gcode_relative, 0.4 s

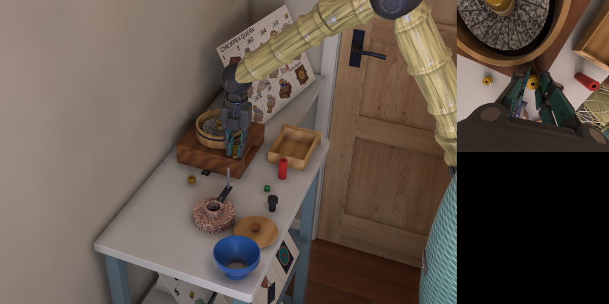R 708 -358 102, 0 -1 -100, -100 7 -1, 21. Camera 505 1055 1158, 13 -79 -60, -99 -16 0

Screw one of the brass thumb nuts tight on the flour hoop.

G91 G1 X0.3 Y0.5 Z-0.1 A0.2 B-0.3 C-33.4 S36.4
